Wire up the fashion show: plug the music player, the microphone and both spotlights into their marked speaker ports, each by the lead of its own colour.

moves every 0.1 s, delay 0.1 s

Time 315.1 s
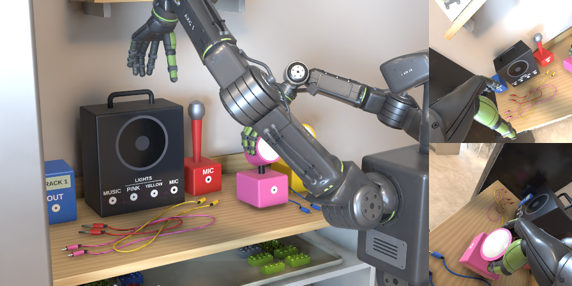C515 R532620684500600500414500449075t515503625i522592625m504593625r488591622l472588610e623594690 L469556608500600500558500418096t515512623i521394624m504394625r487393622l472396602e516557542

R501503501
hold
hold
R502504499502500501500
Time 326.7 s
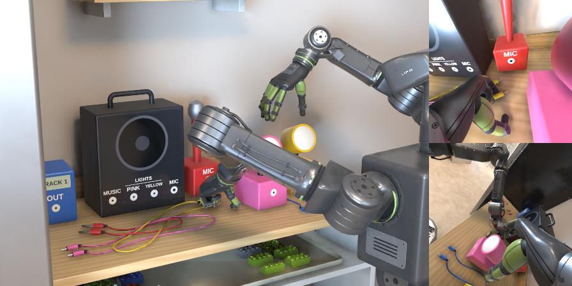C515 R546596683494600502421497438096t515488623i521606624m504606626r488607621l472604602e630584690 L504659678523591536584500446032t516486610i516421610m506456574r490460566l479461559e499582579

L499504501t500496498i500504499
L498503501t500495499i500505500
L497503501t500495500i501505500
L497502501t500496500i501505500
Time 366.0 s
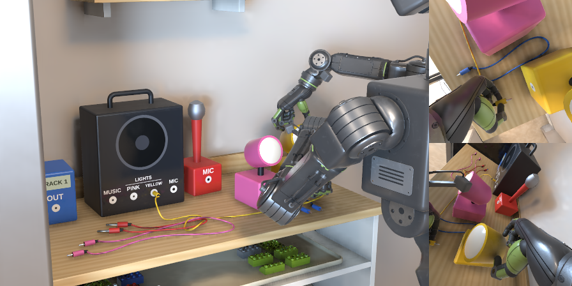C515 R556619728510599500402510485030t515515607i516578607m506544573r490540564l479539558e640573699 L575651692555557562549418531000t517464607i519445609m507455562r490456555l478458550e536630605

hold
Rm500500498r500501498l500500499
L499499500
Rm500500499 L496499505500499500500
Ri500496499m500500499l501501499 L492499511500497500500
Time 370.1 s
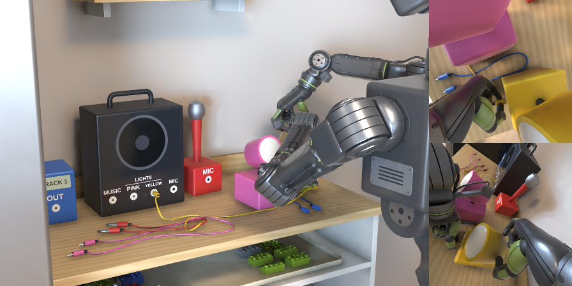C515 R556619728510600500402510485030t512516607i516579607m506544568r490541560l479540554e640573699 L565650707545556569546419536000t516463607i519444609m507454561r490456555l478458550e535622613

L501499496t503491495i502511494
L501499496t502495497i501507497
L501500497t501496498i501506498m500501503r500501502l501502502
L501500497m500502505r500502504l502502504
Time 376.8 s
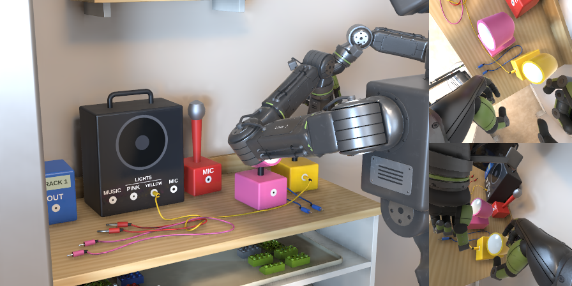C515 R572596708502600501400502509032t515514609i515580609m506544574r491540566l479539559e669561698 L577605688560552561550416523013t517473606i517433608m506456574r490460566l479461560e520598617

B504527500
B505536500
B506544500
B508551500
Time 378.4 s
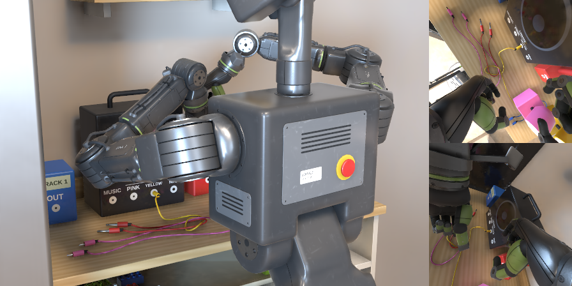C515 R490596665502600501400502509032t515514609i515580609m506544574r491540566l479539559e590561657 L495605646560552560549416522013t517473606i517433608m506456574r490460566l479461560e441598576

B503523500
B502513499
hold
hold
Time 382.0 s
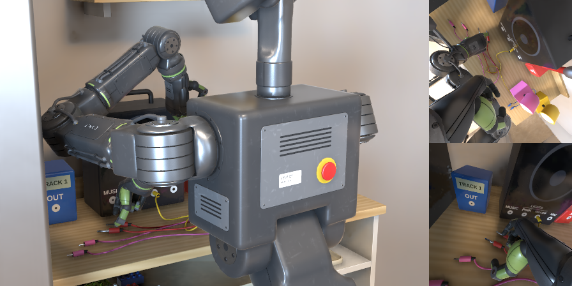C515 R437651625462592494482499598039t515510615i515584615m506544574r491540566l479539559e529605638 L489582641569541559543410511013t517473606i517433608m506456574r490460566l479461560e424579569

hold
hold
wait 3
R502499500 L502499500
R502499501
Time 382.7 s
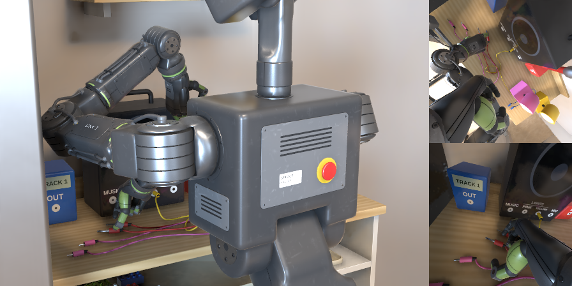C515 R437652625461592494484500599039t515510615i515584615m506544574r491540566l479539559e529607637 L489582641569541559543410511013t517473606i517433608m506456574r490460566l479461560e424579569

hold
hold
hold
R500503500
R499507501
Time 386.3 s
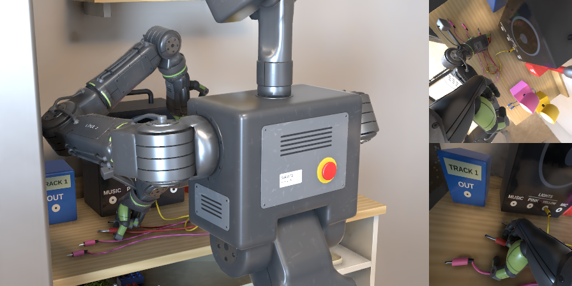C515 R436661628461592493484501599031t516515607i516578608m506544574r491540566l479539559e530611635 L489582641569541559543410511013t517473606i517433608m506456574r490460566l479461560e424578569

Rt500505499i500495500
Rt499505500i500495501
R501502501i500496501
R501502502t500503500i501496500
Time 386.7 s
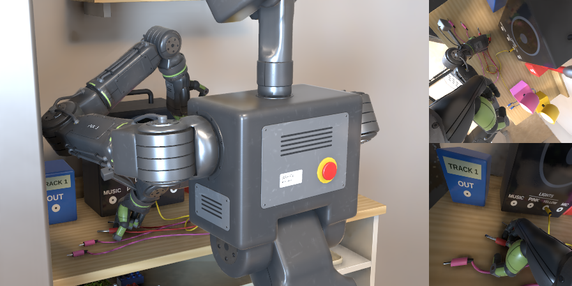C515 R436662628461592493484501599024t517520606i517573607m506544574r491540566l479539559e530611635 L489582641569541559543410511013t517473606i517433608m506456574r490460566l479461560e424578569

R500502503i501495500
R500502503t499503500
R500502504t499505500i500496500
R501502504i500496500
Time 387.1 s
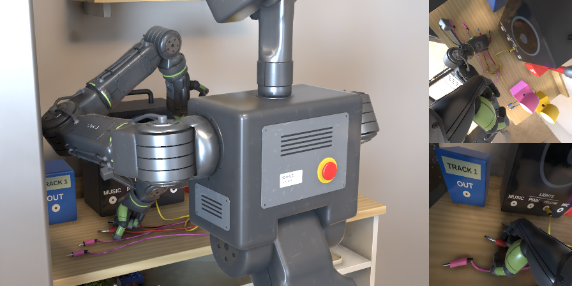C515 R436662629461592493484501599019t518521606i518567607m506544574r491540566l479539559e530611635 L489582641569541559543410511013t517473606i517433608m506456574r490460566l479461560e424578569

R501502505501501500500t500505500i500496500
R501501504i500496501
R501501503t499505500i500496501
Rt499505500i500496500
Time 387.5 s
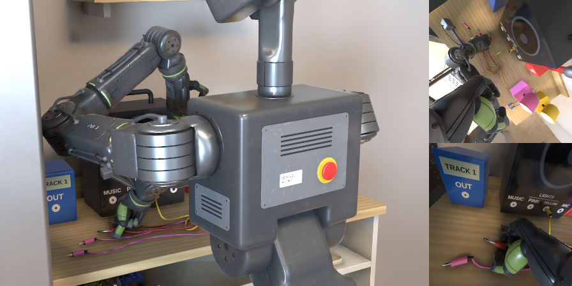C515 R435662630461592493484501599014t518524606i518563607m506544574r491540566l479539559e530611635 L489582641569541559543410511013t517473606i517433608m506456574r490460566l479461560e424578569

Rt499505500i500495500
Rt500505500
Rt500505500i501495500
Rt500505500i501495500
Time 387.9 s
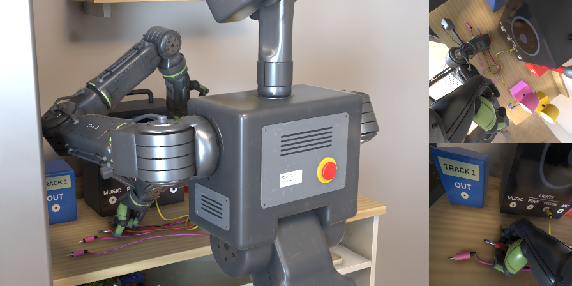C515 R435662631461592493484500599006t518530606i518557608m506544574r491540566l479539559e530611635 L489582641569541559543410511013t517473606i517433608m506456574r490460566l479461560e424578569

Rt500503499i501497499
Rt500509496i501492495m500500497r500501498l500500498
Rt500514493i502487492r500500497
Rt501515493i503486492m500500497l501500497
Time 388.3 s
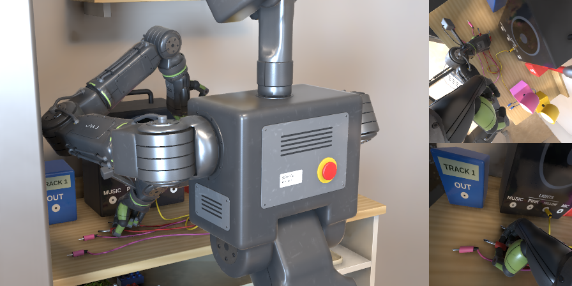C515 R435662631461592494484500599003t519532606i519556608m506544573r491540565l479539559e530611635 L489582641569541559543410511013t517473606i517433608m506456574r490460566l479461560e424578569

Rm500500497r499500497
Rt501516491i503484490m500500497l500500498
Rt502524484i505477483m500500497r500500497l500500498
Rt503528480i506474479m500500497l500500498
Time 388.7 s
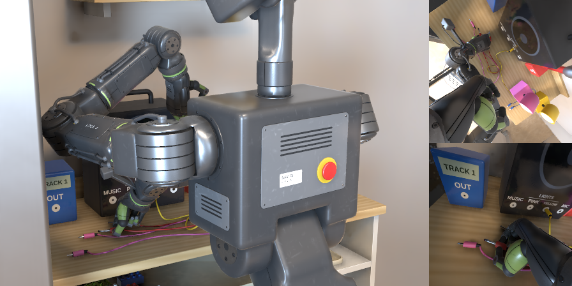C515 R435662631461592494484500599001t518533606i519556608m506544569r490540562l479540556e530611635 L489582641569541559543410511013t517473606i517433608m506456574r490460566l479461560e424578569

Rm500500497r500501497l500501498
R501500500m500500497l500501498
R501498500m500500497r500501498l500501498
R501495500
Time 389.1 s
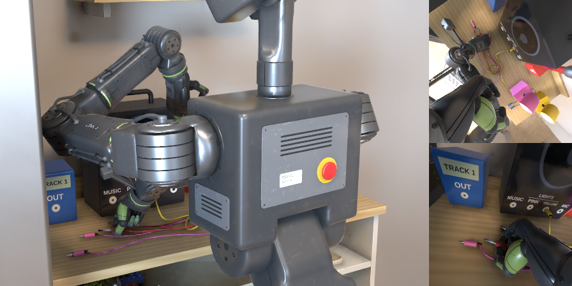C515 R435662631461592494484500599000t518535606i519556608m507544565r490541558l478540553e530611635 L489582641569541559543410511013t517473606i517433608m506456574r490460566l479461560e424578569

R501490500m500501498r500501498l500501499e499494503
R501487499t503523485i505476483l500501498e499492504
R501490499t502519488i504479487m500501498r499501498
Rt501515491i503483490m500501498l500501498
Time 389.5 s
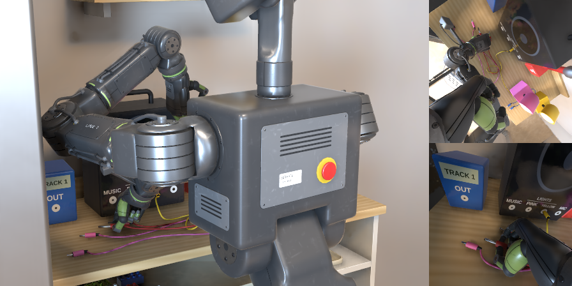C515 R435659631461592494484500599001t518535606i519556608m507545562r490542556l478542551e530609636 L489582641569541559543410511013t517473606i517433608m506456574r490460566l479461560e424578569

Rt501513492i503484490m500501499r500501499l500501500
Rt501514492i503484490m500500501
hold
L498499504501505504500
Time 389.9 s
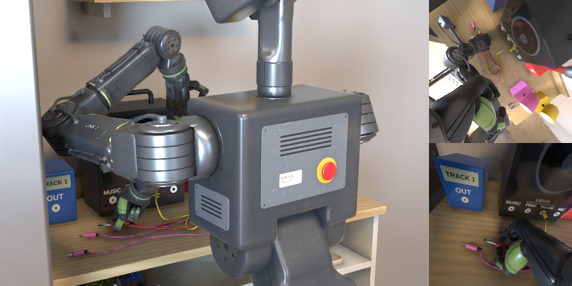C515 R435658631461592494484500599002t518534607i519556609m507546561r490543555l478543550e530608637 L489582641569541559543410511013t517473606i517433608m506456574r490460566l479461560e424578569

L495499508502511509500
L494498510502514512500
L495498509502515512500
L495498508502515512500e504486503
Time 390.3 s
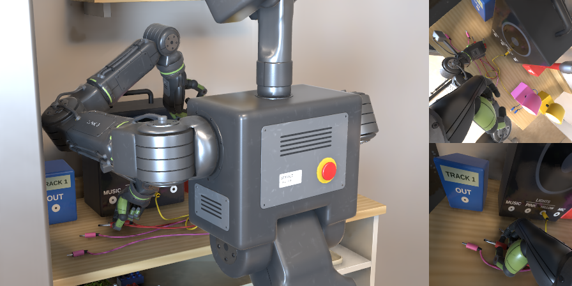C515 R435658631461592494484500599002t518534607i519556609m506545562r490543555l478543550e530608636 L487582644572547551554416502013t517473606i517433608m506456574r490460566l479461560e426576571

L495499508502514512500e502478500
L496499507502514512500e504481502
L496498506502514512500e507487505
L497498507502515512500e507489504
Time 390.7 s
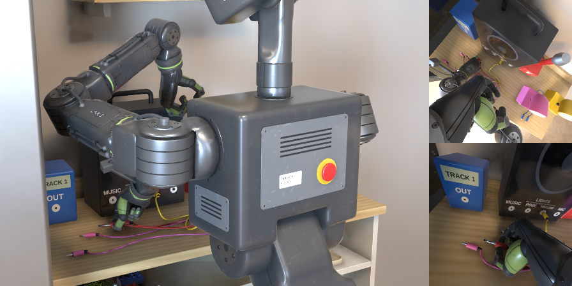C515 R436658631461592494484500599002t518534607i519556609m507545562r490543555l478543550e530609637 L485582647572559536567427487013t517473606i517433608m506456574r490460566l479461560e427568572

L497500507502515512500e508492505
L497499506503514512500e507493504
L497499506503514512500
L498498505502514512500
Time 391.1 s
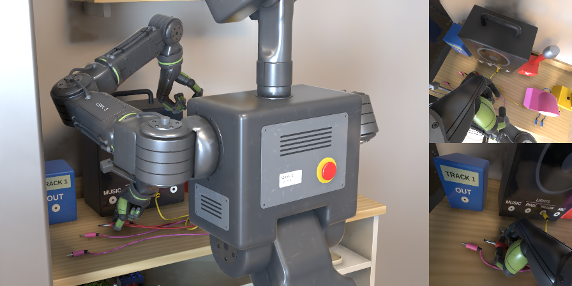C515 R435658631461592494484500599002t518534607i519556609m507545562r490543555l478543550e530608636 L483583650567571522574440469013t517473606i517433608m506456574r490460566l479461560e430564574

L498498505502515511500
L498499506502515511500
L498499506502514512500
R501495499497506501500 L498499506502514512500
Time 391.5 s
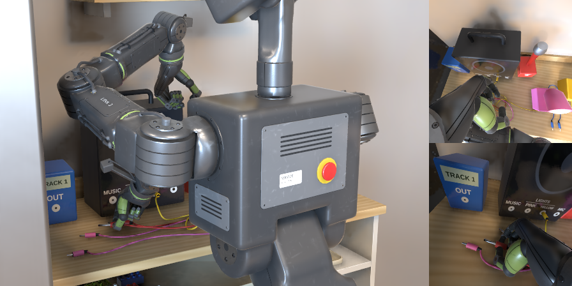C515 R436658631461592494484500599002t518534607i519556609m506545562r490543555l478543550e530608637 L481583652557581510574454451013t517473606i517433608m506456574r490460566l479461560e434561575

R502489498494512502500 L498499506502515512500
R503487497492515502500 L498498506502515511500
R504487496492516503500 L497498506503514511500
R505488496492515503500 L497498507503514511500
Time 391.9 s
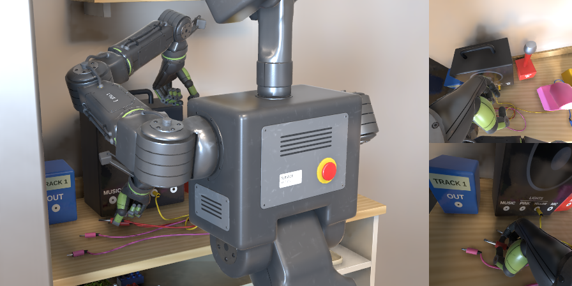C515 R436655631458590493499508600002t518534607i519556609m506545562r490543555l478543550e529609635 L480583655543590501568468434013t517473606i517433608m506456574r490460566l479461560e437558577

R506488497492515504500e498500498 L497498507502515512500
R508487498492515504500 L497497508502515512500
R509486499491514504500 L497497509502514511500
R512488501491514505500 L496498509502514511500e507489500
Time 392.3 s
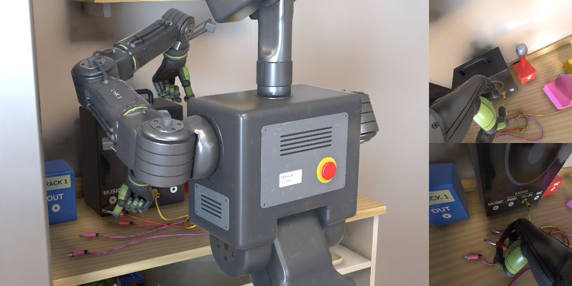C515 R438649630451587492521520596002t518534607i519556609m506545562r490543555l478543550e528610634 L477583659526596496556482419013t517473606i517433608m506456574r490460566l479461560e440556578

R514488503491514506500 L496497510502515511500e507482497
R516488506490514506500 L494496511503515512500e507483498
R517487510490513506500 L494495511503515512500e507492501
R520488515490512506500 L493496512502515511500e508498503
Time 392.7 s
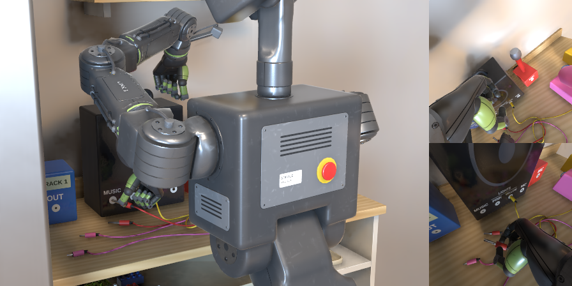C515 R444644631442581491538536585002t518534607i519556609m506545562r490543555l478543550e532612635 L474582663508600495538492408013t517473606i517433608m506456574r490460566l479461560e443550578

R523488519490512507500 L493496513502515511500
R527488523489512507500 L493496514502515511500
R529489527489511507500e534503510 L493496514502514511500
R531491530488510508500e538502510 L493497513502515511500
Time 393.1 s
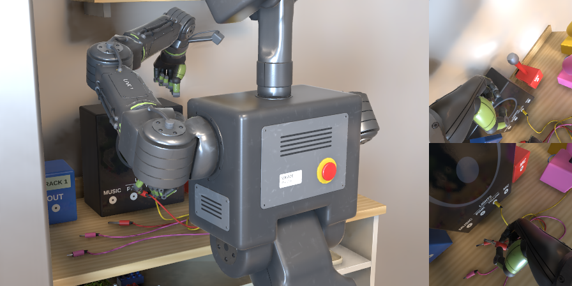C515 R453639640433574491549553569002t518534607i519556609m507545562r490543555l478543550e542615639 L470581670490599498517499401013t517473606i517433608m506456574r490460566l479461560e446549579

R533493532488510508500e540504508 L492496513503515512500
R535498530488509508500e541506504 L492497513503515511500
R535502527488509508500 L492498513502515511500
R532510518487509508500 L492499512502515511500
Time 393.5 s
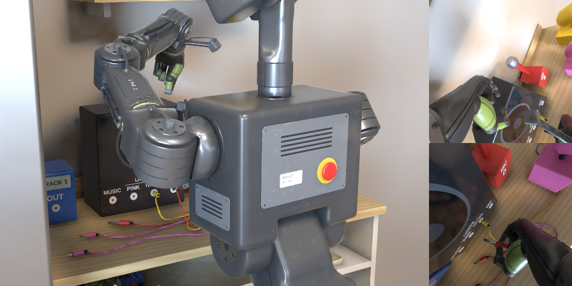C515 R467637654423563489551570550002t518534607i519556609m506545562r490543555l478543550e560617643 L466580677473596505494503400013t517473606i517433608m506456574r490460566l479461560e449550581

R528519509488508508500 L492500511502515511500
R519524501490508507500 L492501510502515511500
R510525497491508505500 L492503509502515511500
R500518501494507504500 L493505508502515511500
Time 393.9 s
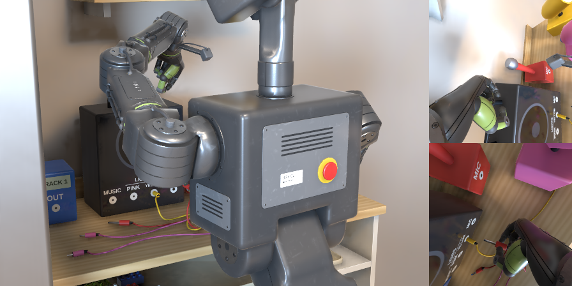C515 R479644660415552489547583530002t518534607i519556609m507545562r490543555l478543550e576623639 L462580683460590514471503404013t517473606i517433608m506456574r490460566l479461560e451552582

R495509506497506503500 L494508506502515511500
R495503505 L496510503501513510500
R498500501500501500500 L498512501501511508500
L500513500501506504500
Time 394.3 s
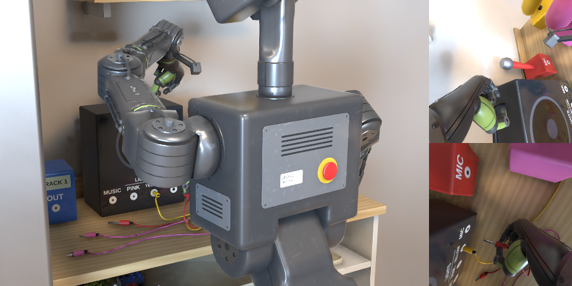C515 R478649662412548493545587521002t518534607i519556609m506545562r490543555l478543550e577626636 L459584687450583526451498413013t517473606i517433608m506456574r490460566l479461560e450555583

L500512498
L500510497500500500500
L499509498
L499507498
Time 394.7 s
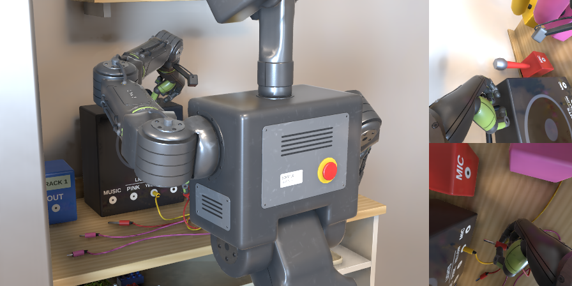C515 R478649662412548494545587521002t518534607i519556609m506545562r490543555l478543550e576626636 L459589688448580529447496415013t517473606i517433608m506456574r490460566l479461560e447559583

L499507497
L500507498
L500507498
Li500499501
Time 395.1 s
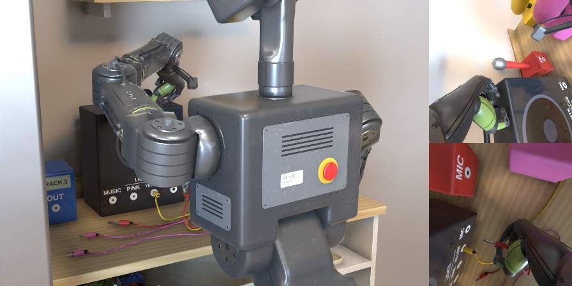C515 R478649662412548494546587521002t518534607i519556609m507545562r490543555l478543550e576626636 L459590688448580530447498415013t517473606i517433607m506456574r490460566l479461560e447559583

Lt500496499i500503500m501500499r500500499l500500499
Lt501493498i501506499m501500497r500500497l501500497
Lt501491497i501508498
R499499498 Lt500503501i500500502m500500502r500500502l500500501
Li499498502r500500502l500500502
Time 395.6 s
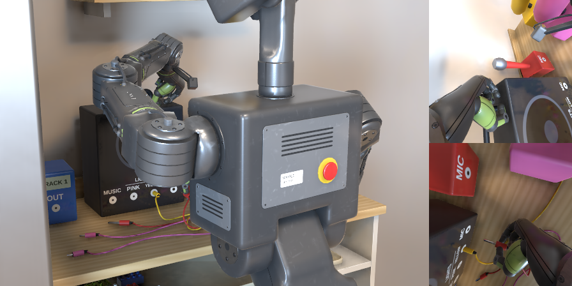C515 R478649662412548494546587521002t518534607i519556609m506545562r490543555l478543550e576626636 L459590688448580530447498415005t518466604i518435606m507456571r490460563l479461557e447559583

Li499497503
R499499499 Lr500500501
Lt500502501i500499503
hold
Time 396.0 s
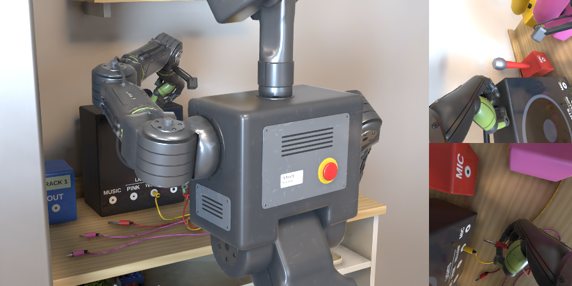C515 R478649662412548494546587521002t518534607i519556609m506545562r490543555l478543550e576626636 L459590688448580530447498415013t517472606i517433607m506456574r490460566l479461559e447559583

R499500502
R496501508500501500500
R493502512 Li500499503
R493503514501502500500
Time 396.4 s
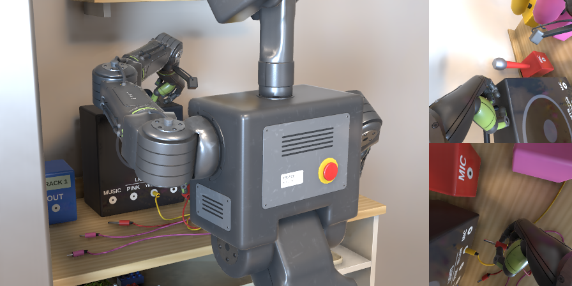C515 R477650664412548494546587520002t518534607i519556609m506545562r490543555l478543550e575626636 L459590688448580530447498415013t517473606i517433607m506456574r490460566l479461559e447559583

R494504514
R493503514501502500500 Li499499503
R494502512
R496501508
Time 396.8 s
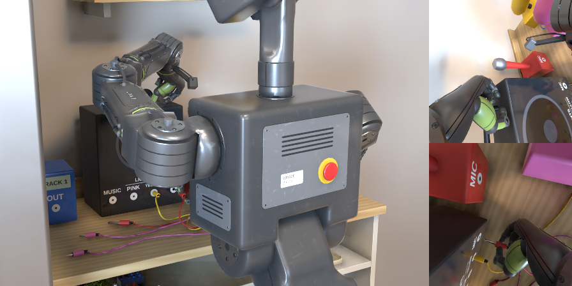C515 R474652671412548497546586520002t518534607i519556609m506545562r490543555l478543550e571625637 L459590688448580530447498415013t517473606i517434607m506456574r490460566l479461559e447559583

R497500505
R497499503 Li500498504
R497498503501502501500e498497502
R497499503502503501500 Li499498503
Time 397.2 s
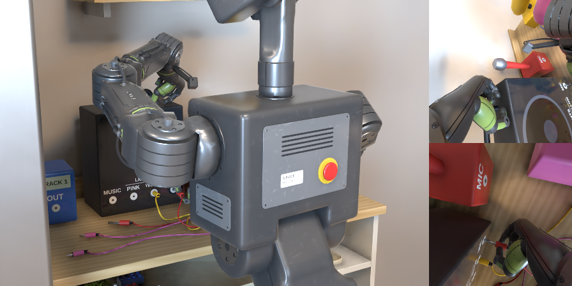C515 R472652673412547497546586520002t518534607i519556609m506545562r490543555l478543550e569625638 L459590688449580530447498415013t517473607i517434608m507456574r490460566l479461559e447559583

R498499502502503501500
hold
Li500497503
hold
hold
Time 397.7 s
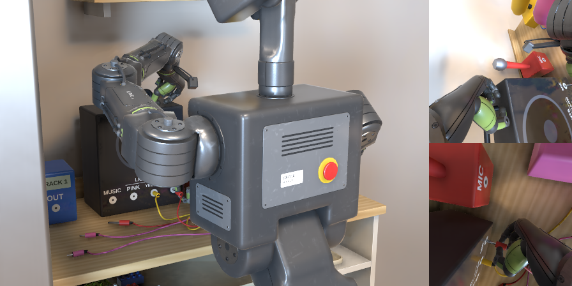C515 R472652674411546501546587520002t518534607i519556609m506545562r490543555l478543550e569625638 L459589688449580531447498415013t517473607i517434608m507456574r490460566l479461559e447559583

R498499503500501500500 L499510498
R496498506 L499512498
R496498507500501500500 L499514498
R496498508501502500500t503516491i504482488r499500501l501499501 L499515498
R494498510501502500500t504519489i505480486 L499516499i500497503
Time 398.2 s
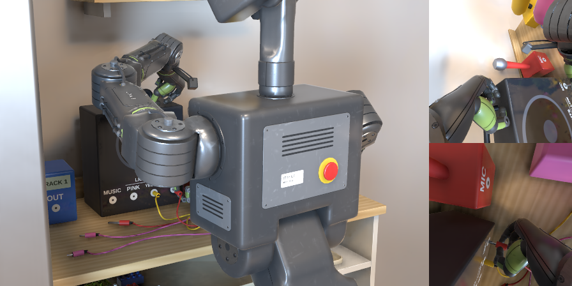C515 R471652675412547502546587520002t517534606i518556609m507545562r490543555l478543550e568624638 L459590687449580531447499415013t517473606i517433608m506456574r490460566l479461559e447560583

R494498510500502500500t504522487i505478484
R495497510499502499500t504524484i506476481 L500515498t500499500
R494496512498503498500t506527482i507474478
R494496513497503498500t506529479i507472476 Li500499503
